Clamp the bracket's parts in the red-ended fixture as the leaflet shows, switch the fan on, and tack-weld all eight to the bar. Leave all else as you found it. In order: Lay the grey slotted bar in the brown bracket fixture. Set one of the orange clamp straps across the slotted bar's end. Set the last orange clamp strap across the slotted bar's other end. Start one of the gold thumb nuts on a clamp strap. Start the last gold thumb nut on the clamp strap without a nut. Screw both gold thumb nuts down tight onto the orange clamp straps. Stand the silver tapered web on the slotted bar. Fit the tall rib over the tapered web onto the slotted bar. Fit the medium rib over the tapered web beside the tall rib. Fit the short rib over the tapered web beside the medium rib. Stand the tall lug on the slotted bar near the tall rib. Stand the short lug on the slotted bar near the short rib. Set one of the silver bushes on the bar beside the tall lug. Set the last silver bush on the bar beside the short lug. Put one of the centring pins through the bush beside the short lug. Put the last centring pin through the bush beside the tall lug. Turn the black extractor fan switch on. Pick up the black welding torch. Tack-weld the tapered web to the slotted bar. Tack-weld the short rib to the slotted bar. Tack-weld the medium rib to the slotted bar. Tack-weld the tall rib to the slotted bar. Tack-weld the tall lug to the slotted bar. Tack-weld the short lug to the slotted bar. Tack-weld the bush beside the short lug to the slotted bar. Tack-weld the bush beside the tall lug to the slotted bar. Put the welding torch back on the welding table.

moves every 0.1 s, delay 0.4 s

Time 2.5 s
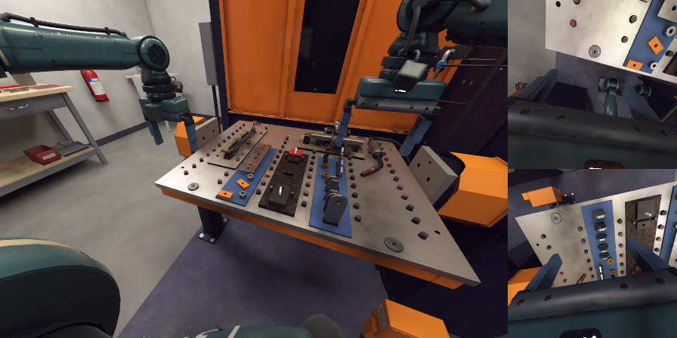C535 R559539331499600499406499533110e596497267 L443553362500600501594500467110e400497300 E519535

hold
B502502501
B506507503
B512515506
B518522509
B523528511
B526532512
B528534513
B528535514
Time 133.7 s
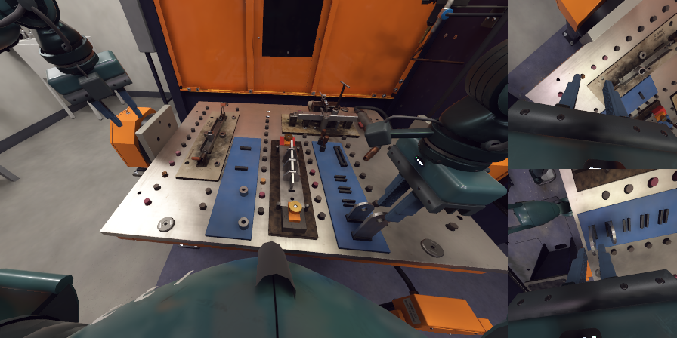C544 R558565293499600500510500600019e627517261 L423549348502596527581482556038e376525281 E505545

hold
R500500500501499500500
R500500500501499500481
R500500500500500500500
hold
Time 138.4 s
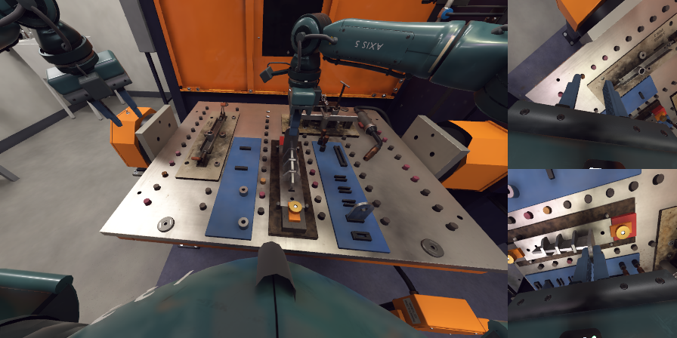C544 R526564355499600500510500599006e580512303 L423549348502596527581482556038e376525281 E505545

R500505500
R500505500500500500500
R500500500
hold
hold
hold
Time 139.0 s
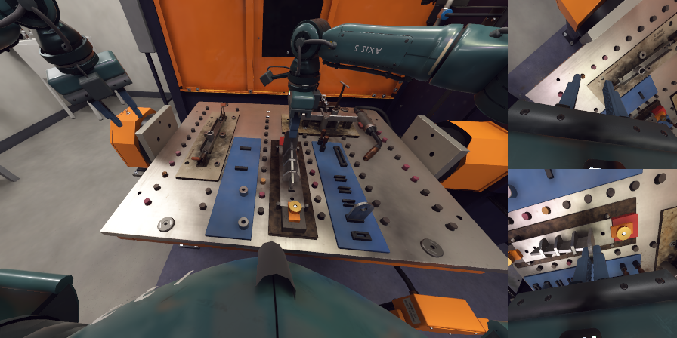C544 R526566355499600500510500599006e581512303 L423549348502596527581482556038e376525281 E505545

hold
hold
R500500500500500500514
hold
hold
hold
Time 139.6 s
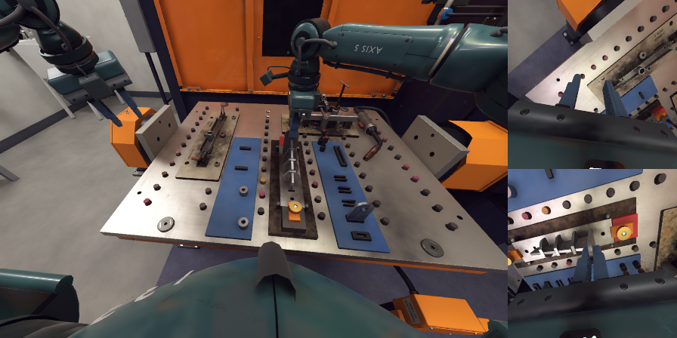C544 R526566355499600500510500599006e580512303 L423549348502596527581482556038e376525281 E505545

R500493500
R500481500
R502469497
R506462490
R513471479
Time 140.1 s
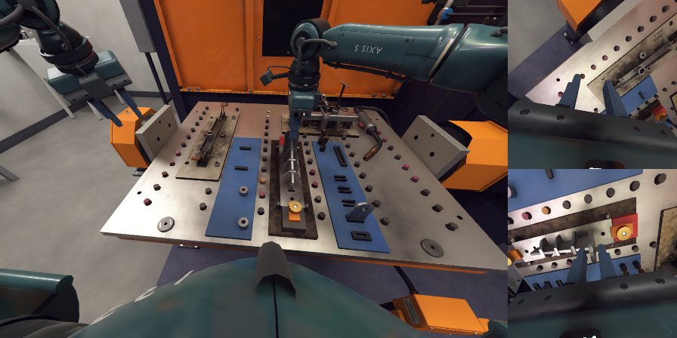C544 R526566355499600500510500599020e580512303 L423549348502596527581482556038e376525281 E505545

R521493467
R526512460499500501500
R527518457
R526518456e541505474
R526518457
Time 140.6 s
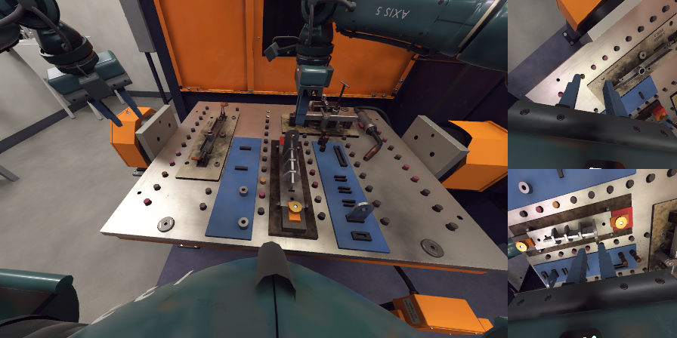C544 R531552347499600501510499599020e588506297 L423549348502596527581482556038e376525281 E505545

R527518457499499500500
R527518457
R526518457
R526518457
R523516462
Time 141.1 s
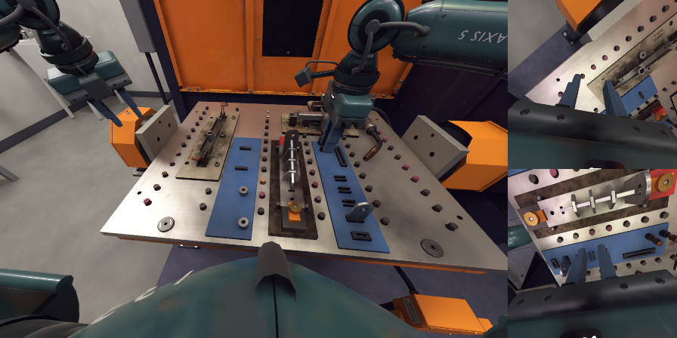C544 R544560327499600501510500599020e609510284 L423549348502596527581482556038e376525281 E505545

R518512471499500500500
R511508482
R505504492
R501501498
hold
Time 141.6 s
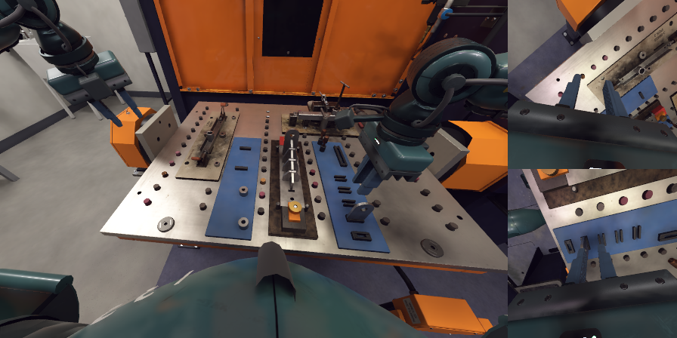C544 R557569305498600501509500600020e623517268 L423549348502596527581482556038e376525281 E505545

hold
R502509501e501499498
R503519501e501504499
R502523501
R500521500
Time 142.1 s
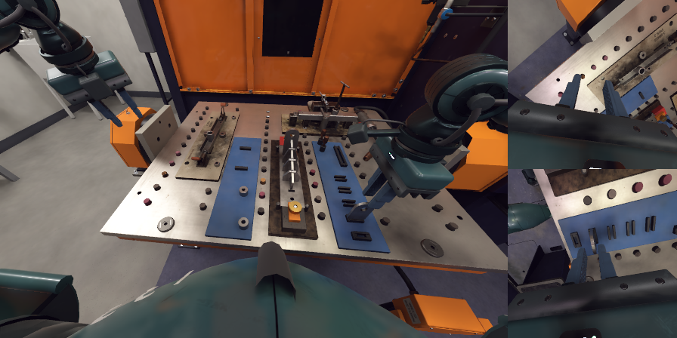C544 R559570303499600500509500600020e625518266 L423549348502596527581482556038e376525281 E505545

R500513500
hold
R500500500
R500499500500500500480
hold
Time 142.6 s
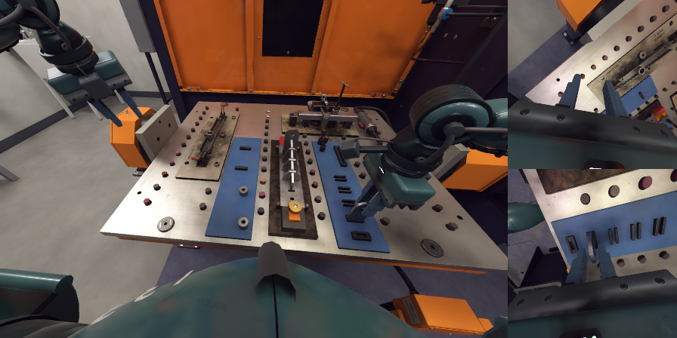C544 R559579304499600500510500600020e625521266 L423549348502596527581482556038e376525281 E505545

R500500500
hold
R500499500
R500494500
R499486501
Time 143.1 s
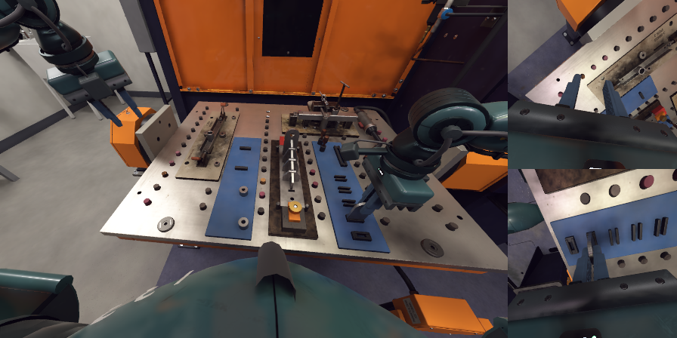C544 R559579304499600500510500600006e625521266 L423549348502596527581482556038e376525281 E505545

R496477502
R490471504
R475471510
R461474517e471474534
R454477520e463473538
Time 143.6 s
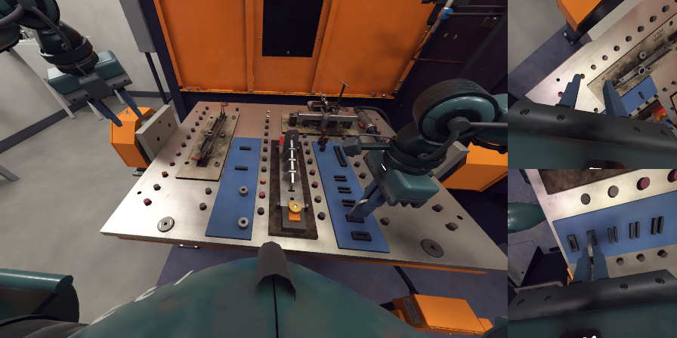C544 R559574304498600500509500600006e625519266 L423549348502596527581482556038e376525281 E505545

R453479520e461477535
R452480520e459481532
R454484520e459484528
R463504515501500500500
R475526510
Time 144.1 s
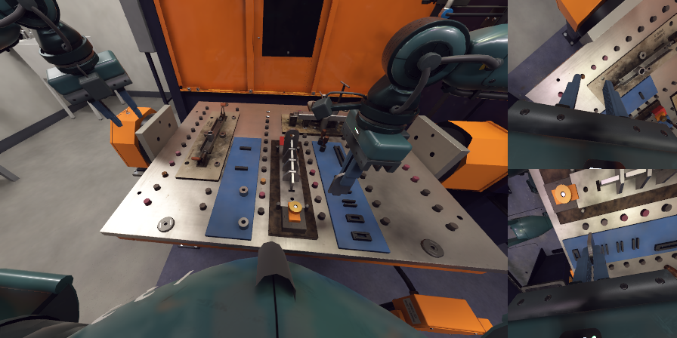C544 R537560313499600499509501600006e609507282 L423549348502596527581482556038e376525281 E505545

R488534505
R496529502
R500517500
hold
hold
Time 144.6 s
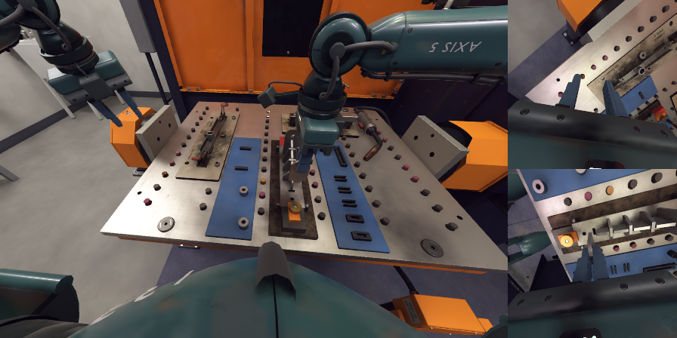C545 R523565318499600500509500600006e595506294 L423549348502596527581482556038e376525281 E505545

hold
R500501500
R500503501
R500505501500500499500
R500505502
R500505502
R500505501
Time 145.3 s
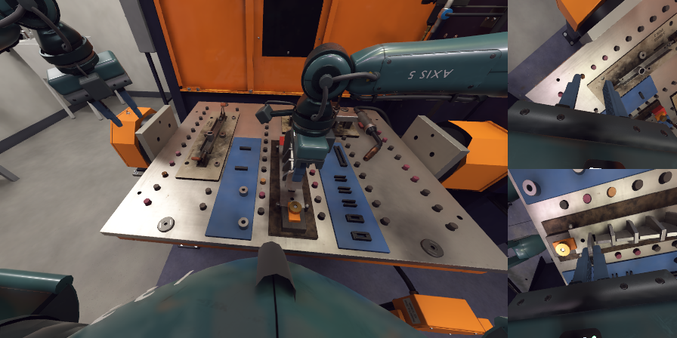C544 R523570319499600500509500600006e595509295 L423549348502596527581482556038e376525281 E505545

R500505500
R500505499
R500505500
R500505500
R500505499
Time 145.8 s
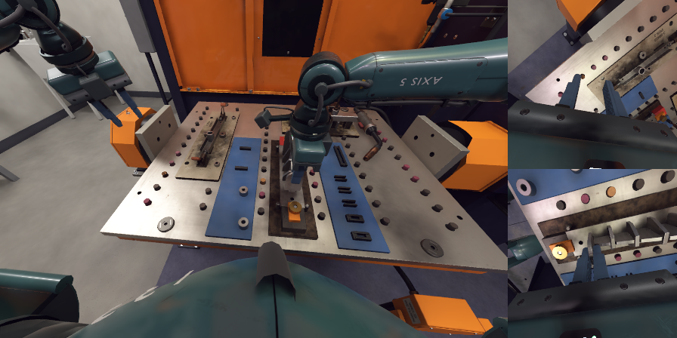C544 R523573319500600500509500600006e594510296 L423549348502596527581482556038e376525281 E505545

R500500500
hold
hold
hold
hold
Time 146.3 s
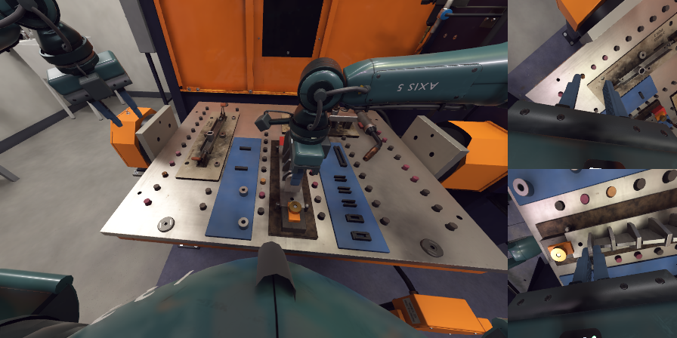C544 R523574320499600500510500600006e594510296 L423549348502596527581482556038e376525281 E505545

hold
R500500499500500500514
hold
hold
hold
R500498500
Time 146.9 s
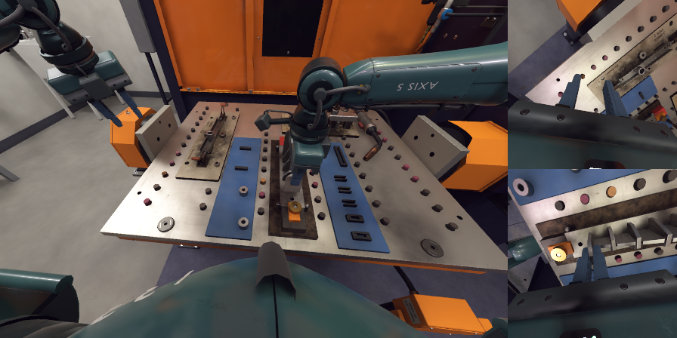C544 R523574319500600500510500600007e594510296 L423549348502596527581482556038e376525281 E505545

R500487500
R498477501500499500518
R494477501500492500500
R488486501500483500500
R484498502499477501500
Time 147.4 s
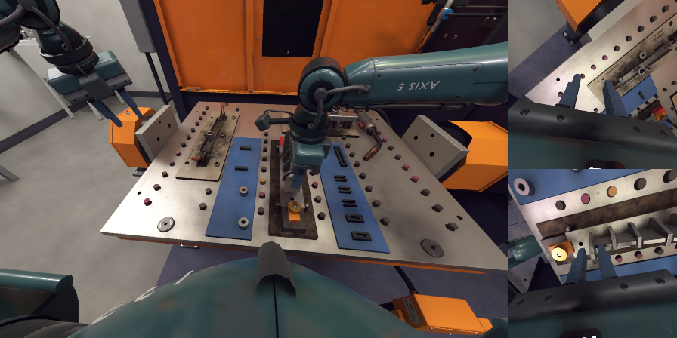C544 R523572319499600500509500600020e594509295 L423549348502596527581482556038e376525281 E505545

R482507502499474501500
R481512502499473501500
R481512502500473501500
R481512502500472501500e484508510
R481512502499472501500e484508509
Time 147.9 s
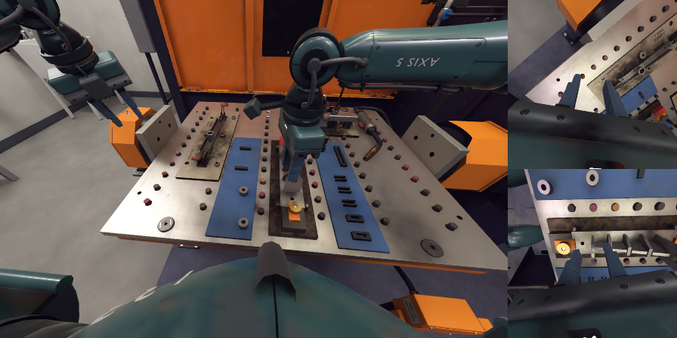C544 R516568320498600499474501597038e589509298 L423549348502596527581482556038e376525281 E505545

R481512502499473501500
R481512502499473501500
R481512502499472501500
R481512502498472501500
R481512502498473501500
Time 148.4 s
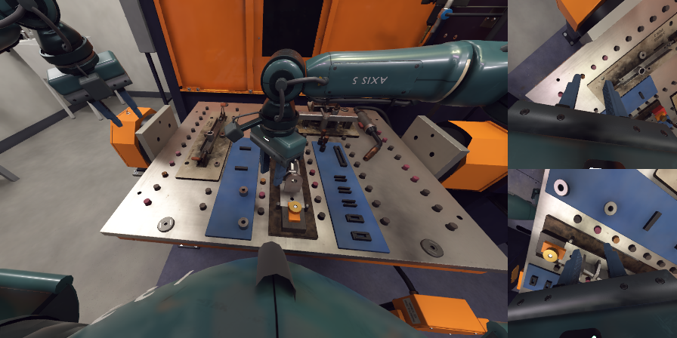C544 R507573321498600497435501576038e581514304 L423549348502596527581482556038e376525281 E505545

R482512502499473501500
R484511502499475500500
R486509502499479500500
R489507501499484500500
R493505500500489501500
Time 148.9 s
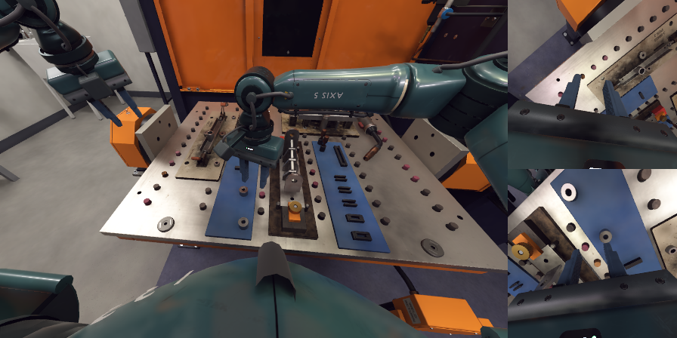C544 R497580322498600493406501535038e571521308 L423549348502596527581482556038e376525281 E505545

R497502500
hold
R499500500500500500500
hold
R500501500
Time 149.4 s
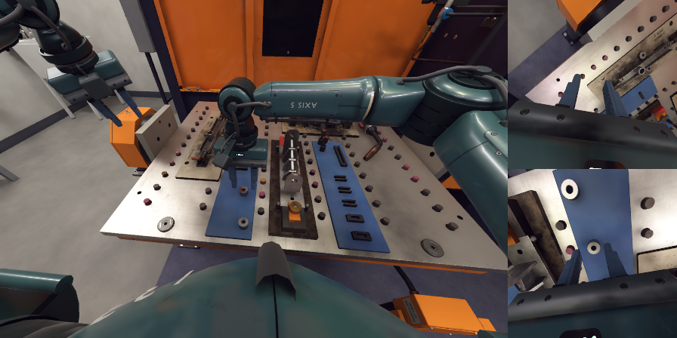C544 R492583322500600492400501510038e565524309 L423549348502596527581482556038e376525281 E505545

R500507501499500500500
R500513501498501501500
R499515501
R500514501
R500509500
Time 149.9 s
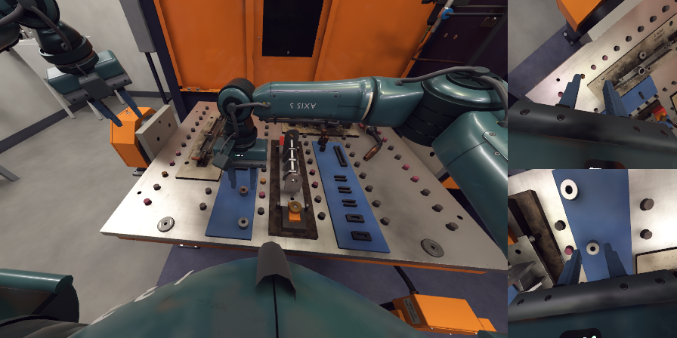C544 R492585323500600491400501510038e565525309 L423549348502596527581482556038e376525281 E505545

hold
hold
R500500500500500500462
hold
hold
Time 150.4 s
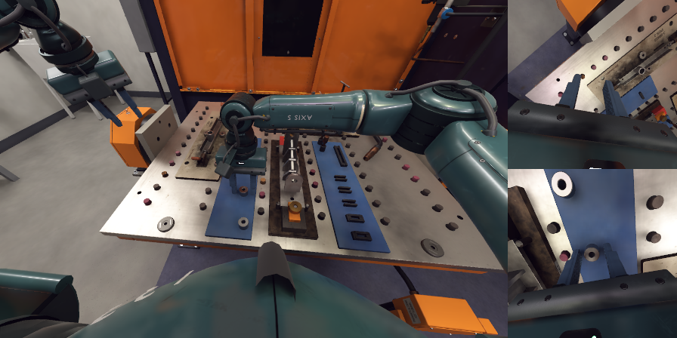C544 R492589323499599490401500510038e565528310 L423549348502596527581482556038e376525281 E505545

hold
hold
hold
R500498500
R500487500
R501474501
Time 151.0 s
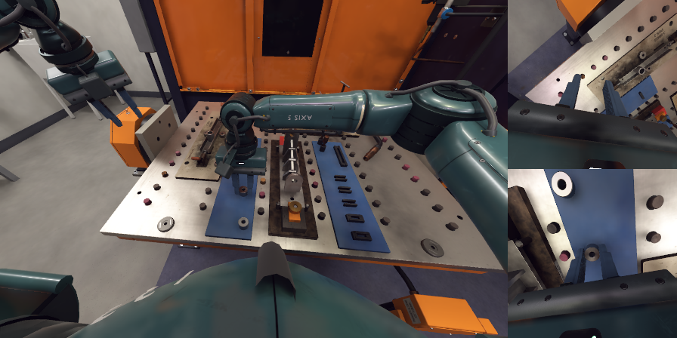C544 R492589323499599490401500510023e565528310 L423549348502596527581482556038e376525281 E505545

R505463506e502479497
R511459512e504477496
R519463521
R527471529
R531476534
R531477534
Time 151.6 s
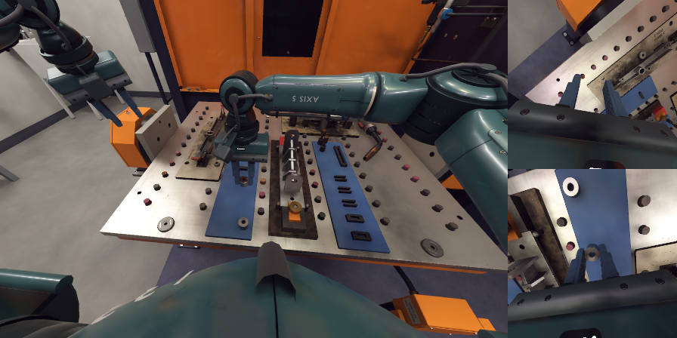C544 R494576325499599490401500510023e566521309 L423549348502596527581482556038e376525281 E505545

R530477534
R531476535
R531477535
R531478534
R530484533
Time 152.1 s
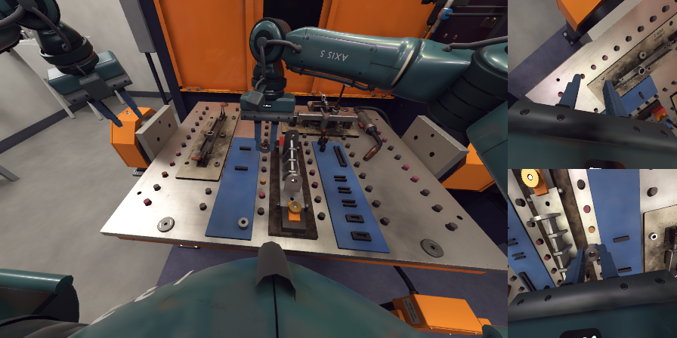C544 R509562342498599489401499510023e572516307 L423549348502596527581482556038e376525281 E505545

R528495531
R519519520
R508541509
R502551502
R499549500500500499500
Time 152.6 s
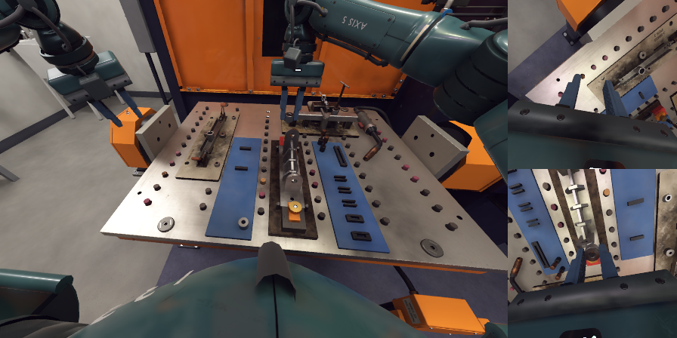C544 R525553359498599489401499510023e570514306 L423549348502596527581482556038e376525281 E505545

R500539499
R499528499
R500514500
R500505500
hold
